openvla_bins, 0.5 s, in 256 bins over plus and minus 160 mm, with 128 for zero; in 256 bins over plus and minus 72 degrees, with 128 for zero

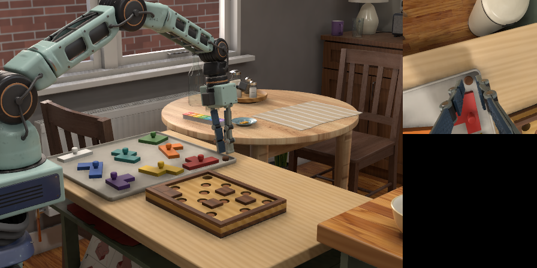R 69 35 1731, 12 98 15, 64 4 -77, 26. Base. Camera 578, -1 -96 -29

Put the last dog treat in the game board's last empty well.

128 133 130 128 128 128 48 128 128 128
